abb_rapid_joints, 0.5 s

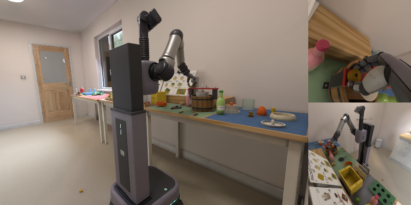R joints 152 -3 25 104 -62 -44 100, 519 -52 943, -1 1 -100, 83 -55 -1, 23, tips 13 20 104, 20 56 105, 5 55 105, -8 36 47. Torso joints 683. Base. Camera -587 -796 998, 66 74 -15, 74 -67 -3
MoveAbsJ [151.6,-3.4,24.9,103.8,-61.7,-44.2,100.2], vmax, fine, tool0;
g_MoveTo 22.9;
Set_thumb [13.1,20.2,104.4];
Set_index [20.4,56.4,104.7];
Set_middle [5.1,55.0,104.8];
Set_ring [-8.4,36.0,46.6];
Set_torso [683.1];
Set_base [0.0,0.0,0.0];

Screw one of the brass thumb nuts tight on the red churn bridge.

MoveAbsJ [139.4,-12.1,25.1,79.3,-42.6,-79.1,127.0], vmax, fine, tool0;
g_MoveTo 7.4;
Set_thumb [17.8,39.0,99.0];
Set_index [19.0,49.7,103.1];
Set_middle [5.1,49.4,102.8];
Set_ring [-8.4,35.8,46.9];
Set_base [-0.1,0.1,0.0];
